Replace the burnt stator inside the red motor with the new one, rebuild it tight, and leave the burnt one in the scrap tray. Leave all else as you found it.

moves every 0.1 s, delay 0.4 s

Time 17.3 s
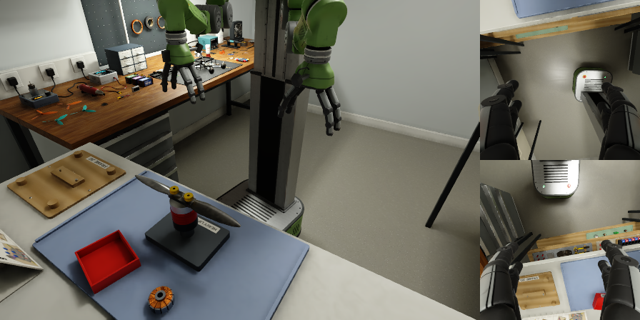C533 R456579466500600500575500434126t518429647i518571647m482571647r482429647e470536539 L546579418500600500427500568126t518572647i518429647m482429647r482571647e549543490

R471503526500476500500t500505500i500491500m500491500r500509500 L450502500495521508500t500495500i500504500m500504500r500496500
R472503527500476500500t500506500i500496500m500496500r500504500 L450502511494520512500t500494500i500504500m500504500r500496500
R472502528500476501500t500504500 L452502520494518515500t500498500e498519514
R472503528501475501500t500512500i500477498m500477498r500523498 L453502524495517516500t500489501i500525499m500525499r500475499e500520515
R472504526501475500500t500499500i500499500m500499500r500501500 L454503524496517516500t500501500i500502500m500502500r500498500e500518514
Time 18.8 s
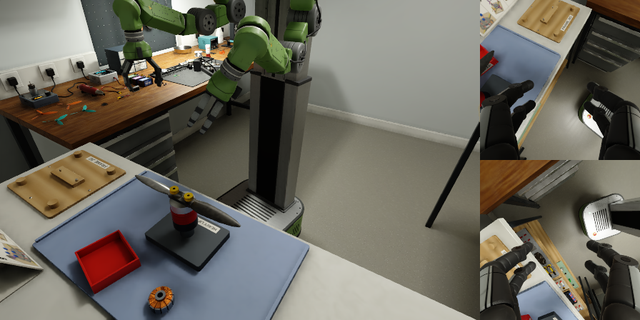C533 R411584503501600500585500552083t518450646i518550647m482550647r482450647e462540558 L473584430443582507512500599083t518549647i518451647m482451647r482549647e541558491

R496500506
Re494519495
Re494518495
Re494518495
Re494518495
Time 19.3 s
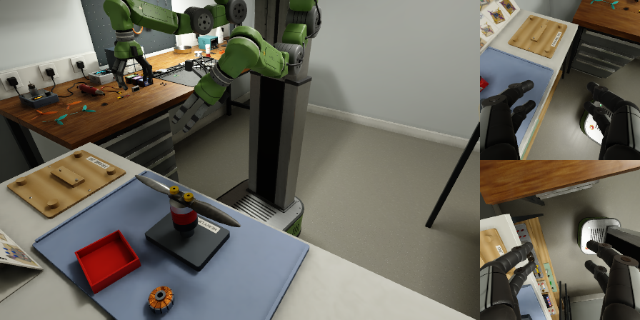C533 R402586511501600500568500573083t518450646i518550647m482550647r482450647e459540560 L465585433437576513521500598083t518549647i518451647m482451647r482549647e540559490

Re494518495
Re494518495 L501499501
Re494518495 L502499502
R501499501e494518495
Re494518495 L501499501
Re494518495
hold
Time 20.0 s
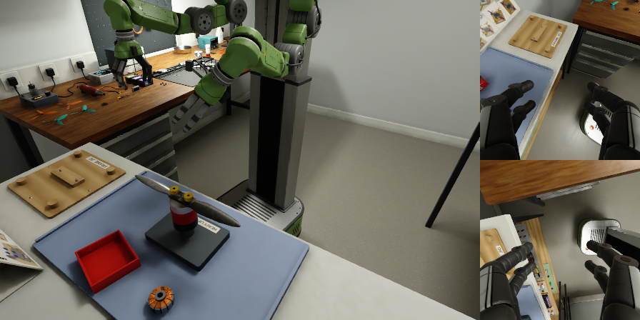C533 R401586511500600500567500574083t518450646i518550647m482550647r482450647e459540560 L466585433437576513520500598083t518549647i518451647m482451647r482549647e540559490

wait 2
B502502501
B505508502
B510516503
R502499498501499500500 B515523505
B519530507
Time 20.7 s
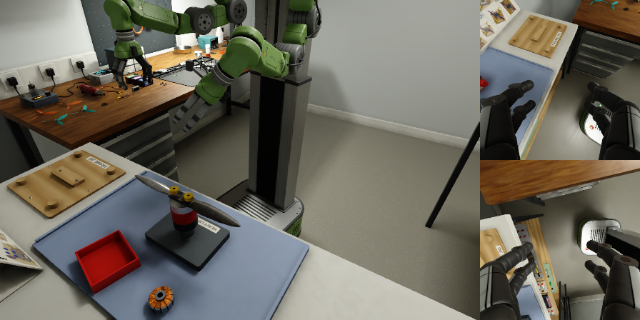C533 R401586511500600500567500574083t518450646i518550647m482550647r482450647e459540560 L466584433437576513520500598083t518549647i518451647m482451647r482549647e540559490

B523537508
B527543509
B530547511
B532551512
B534555512
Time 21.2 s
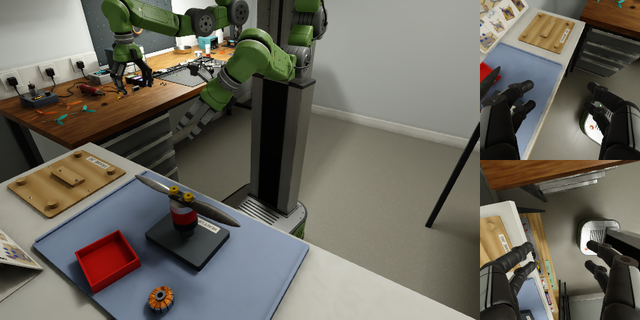C533 R406586496500600500565500576083t518450646i518550647m482550647r482450647e462540548 L471584420437576512519500598083t518550647i518451647m482451647r482549647e544559479

B536558513
B537559514
B537560514
B537560513
B537558513
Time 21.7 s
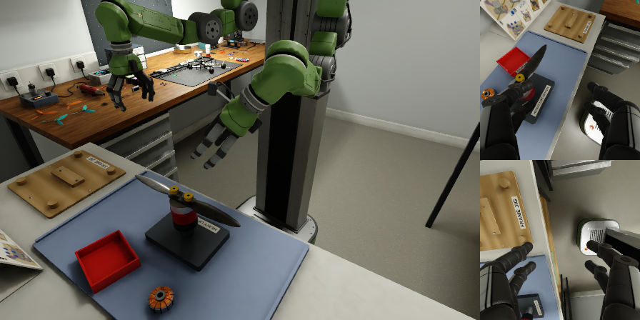C533 R417586460500600500562500578083t518450646i518550647m482550647r482450647e471540516 L486584386436576509515500599083t518550647i518451647m482451647r482549647e556559451

B535555513
B533553512
B531549511
B528544510
B524539509
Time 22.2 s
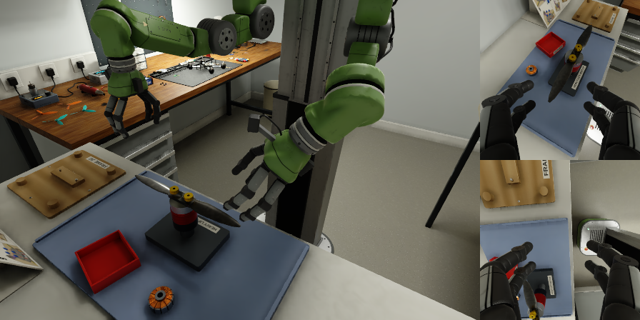C533 R434586418500600500558500581083t518450646i518550647m482550647r482450647e484540477 L506585348436576506509500600083t518550647i518451647m482451647r482549647e572559416

B520533507
B516526506
B512518504
B507511503
hold
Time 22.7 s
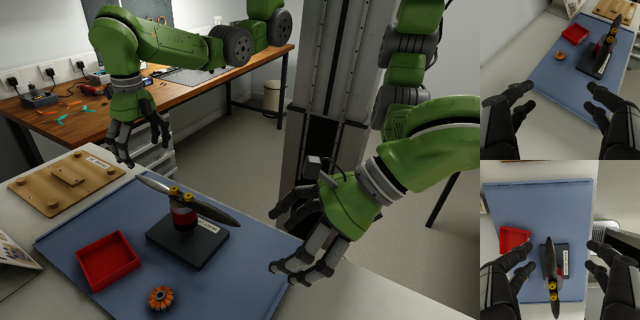C533 R447586387500600501555499584083t518450646i518550647m482550647r482450647e496540446 L522585319435576504506500600083t518550647i518451647m482451647r482549647e586559389

hold
hold
hold
hold
hold
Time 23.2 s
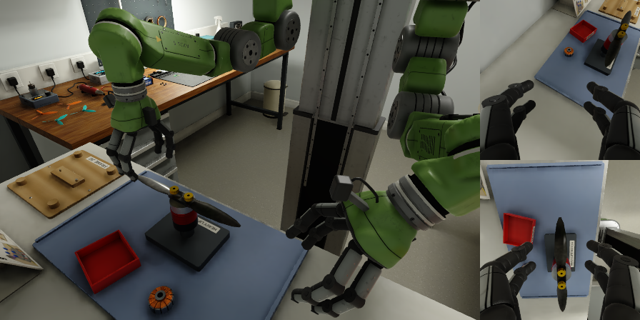C533 R451586378500600501554499584083t518450646i518550647m482550647r482450647e500540436 L527585311435576503504500600083t518550647i518451647m482451647r482549647e591559380

hold
hold
hold
R501499502t500502501 L500500503500500501500t500498500
R505500499t500508501i500495500m500495500r500505500 L497505507500501504500t500494500i500504500m500504500r500496500
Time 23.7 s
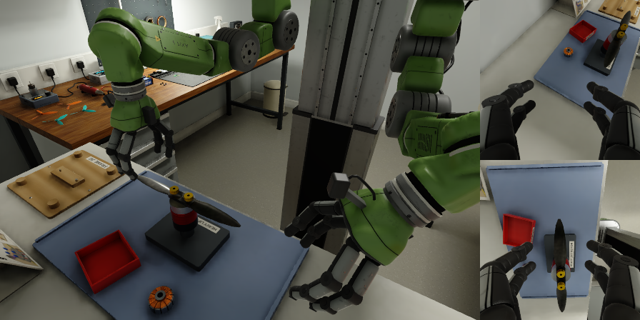C533 R451586378500600500554500584083t518450646i518550647m482550647r482450647e500540436 L527585312435576503504500600083t518550647i518451647m482451647r482549647e591559380

R509501495499501500500t500513500i500489499m500489499r500511499 L494512513500503509500t500495500
R511502493t500510500i500489500m500489500e502508498 L491520519501505514500e504507510
R512501493500502500500i500488500m500488500r500512500 L489526524502506518500t500498500i500506500m500506500r500494500
R512501493t500507500i500488500m500488500r500512500 L488528527503506520500t500482498i500528496m500528496r500472496
R511502494500501500500t500511500i500488500m500488500r500512500 L487528528503506520500t500499500i500501500m500501500r500499500
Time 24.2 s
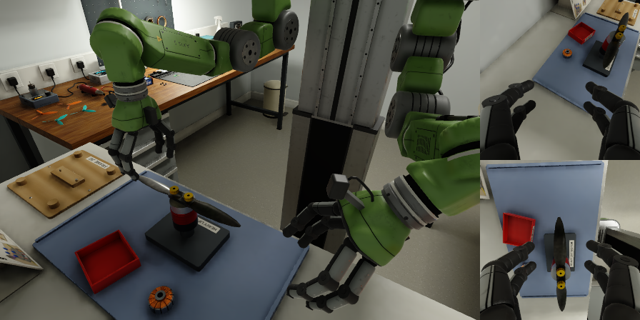C533 R452586378500600500554500584077t518455647i518548647m482548647r482452647e500540436 L525586314432574504506500600078t518546647i518452647m482452647r482548647e591560381

R511502494500501500500t500512500i500488500m500488500r500512500 L486527528503505520500t500504500
R511502494500502500500t500509500i500492500m500492500r500508500 L485526529504504519500
R511501494t500512496i500482495m500482495r500517495 L484523531504503517500
R511501494500501500500t500502500i500498500m500498500r500501500e501500499 L483520533503501516500e504513513
R512501494500501500500t500505499i500494499m500494499r500506499 L482517534503499514500
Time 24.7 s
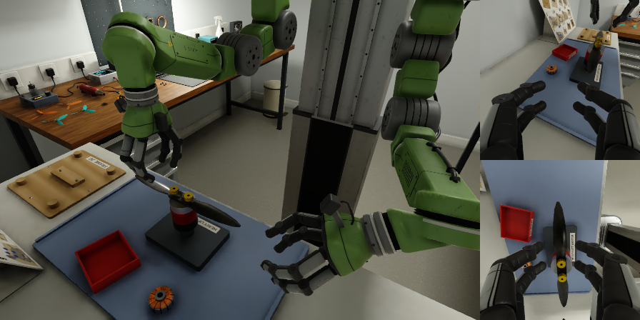C533 R458587374500600500556500583043t518470647i518530647m482530647r482470646e502542435 L518599327413547515517500599055t518537646i518466646m482466646r482534646e595567391

R512501494t500518494i500477490m500477490r500523491e501512496 L482514536503497512500e503505509
R511501494499501500500t500500501i500502501m500502501r500499501 L482510537502495511500
R511502493499502500500 L481508537501493509500
R511502493r500487505 L481506537501492508500
R511501493500501500500 L482505535501492508500
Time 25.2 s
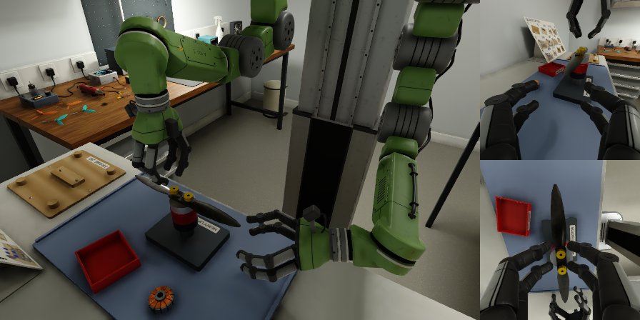C533 R463588370500600500558500581023t518479646i518519646m482519646r482480645e503543434 L509609342404521519519500598071t518544646i518456647m482456647r482543647e597573398

R511501494500501500500 L487505528501494507500
R512502493500502499500 L491502519500496505500
R512501493e502498498 L495500510
R511501493500501500500
R511501494
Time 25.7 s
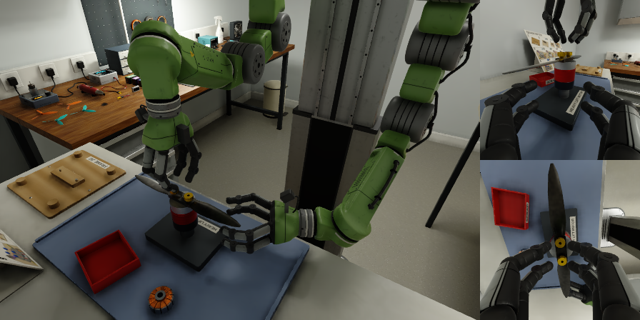C533 R470589366499600500560501580024t518480647i518520646m482520646r482480646e504547432 L497614362400503506506500600071t518544646i518456647m482456647r482544647e604574407

R511502494500501500500 L501499501500500500500
R511501494499502500500
R510501495
R507500497
L500500501
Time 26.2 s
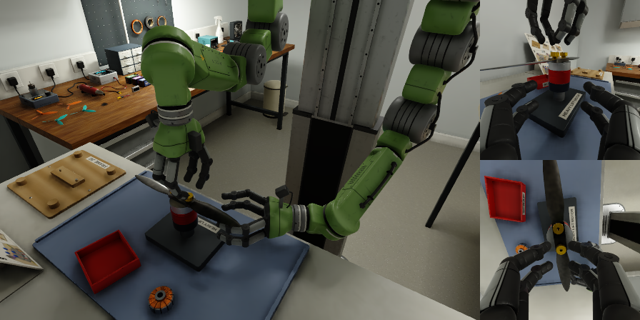C533 R476590362500600500562500579025t518479647i518520646m482520646r482480647e505547431 L495614365400500503503500600071t518544646i518456647m482456647r482544647e606574407

hold
hold
R500501501499500498500 L491500501t500497500i500502500m500502500r500498500
R500503501498500497500 L481500501t500495500i500506499m500506499r500494499
R500504500497500497500 L475500502t500479497i500529494m500529494r500471494
R500504500497500497500 L473500502t500498500i500502500m500502500r500498500
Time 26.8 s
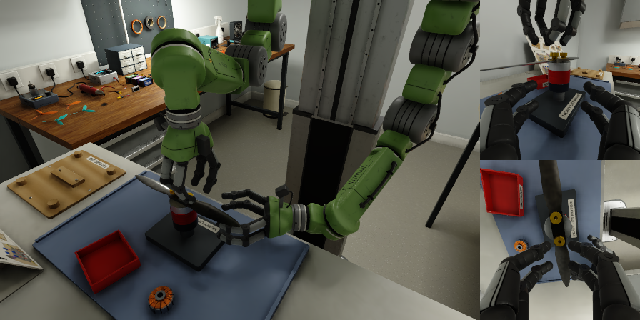C533 R479591360500600499563501578025t518479647i518520646m482521646r482480647e506548430 L495614365400500503503500600071t518544646i518456647m482456647r482544647e606574407

R500504501498500497500 L473500501
R501503501 L476500501
R501504501 L482500502
R501504501 L487500502
R501504501 L489500502
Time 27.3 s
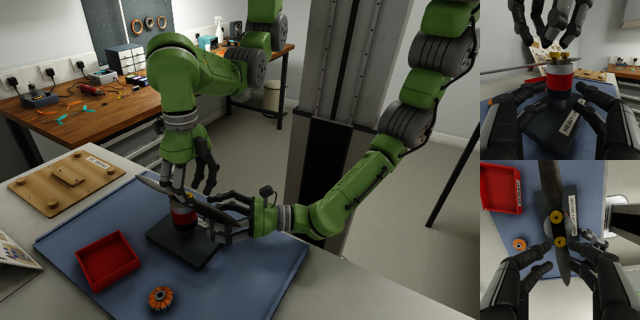C533 R479593360504600496563500578025t518479647i518520646m482521646r482480647e505550431 L485615365400500503503500600041t518530645i518473645m482473645r482527645e601575402

R501504501 L490499501
R500504501 L494499501
R500503501e500500500 Le500504500
R501502501e500501501 Le502503501
hold
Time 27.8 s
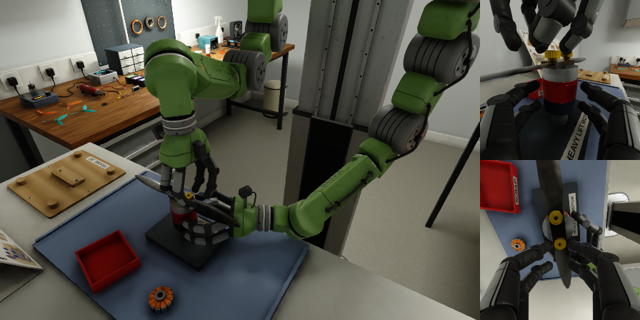C533 R479595360506600495563500578025t518479647i518520646m482521646r482480647e505551431 L476615365400500503503500600062t518539646i518461647m482461647r482539647e594576397

hold
hold
Lt500497500i500503500m500503500r500497500
Lt500495500i500505500m500505500r500495500
hold
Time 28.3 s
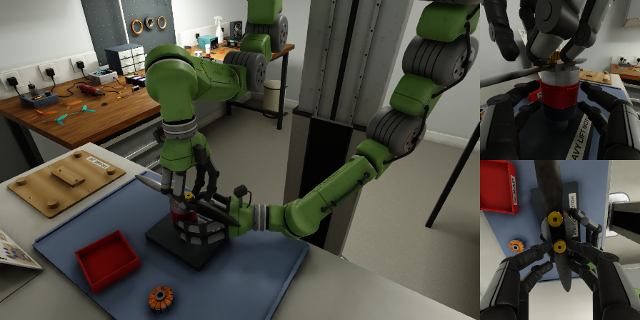C533 R479597360506600495563500578025t518479647i518521646m482521646r482480647e506552432 L473615365400500503503500600063t518539646i518460647m482460647r482539647e594577397

Lt500495500i500505500m500505500r500495500
Lt500495500i500505500m500501500r500495500
Lt500495499i500508498m500509498r500492498
Lt500482495i500527492m500528492r500473492
Lt500470489i500544482m500545482r500457482
Lt500466487i500548478m500549478r500452478
hold
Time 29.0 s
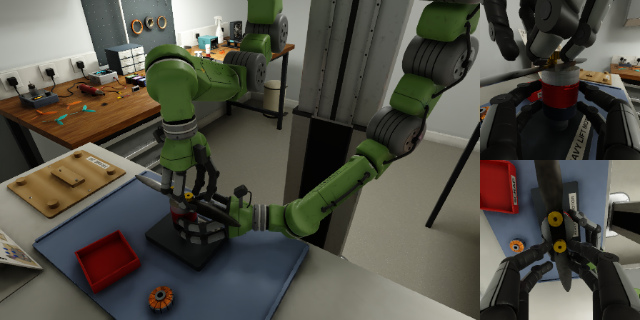C533 R479597360506600495563500578025t518479647i518520646m482521646r482480647e505552432 L473615365400500503503500600053t518534647i518465647m482464647r482534647e594577397

Lt500467487r500453479
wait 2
Rt500506500i500495500m500495500r500505500
hold
Rt500506500i500495500m500495500r500505500
Rt500501500i500495500m500495500r500505500
Ri500500499m500495500r500505500
Ri500500499m500495500r500505500
Rm500495500r500505500
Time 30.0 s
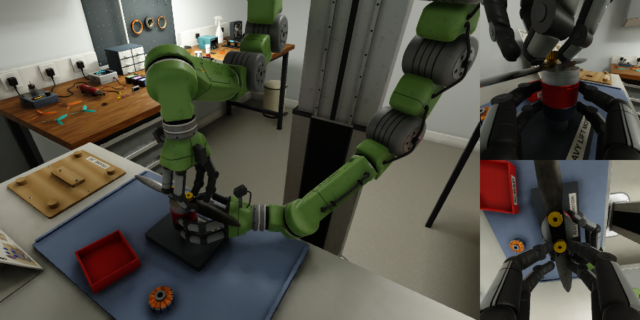C533 R479597360506600495563500578017t518484647i518517647m482517647r482484647e506552432 L473615365400500504504500600049t518532646i518467646m482466646r482533646e594577397

Rm500495500r500505500
Rm500495500r500505500
Rm500495500r500505500
Rt500518492i500477490m500478488r500522488
Rt500533481i500457473m500460468r500540468
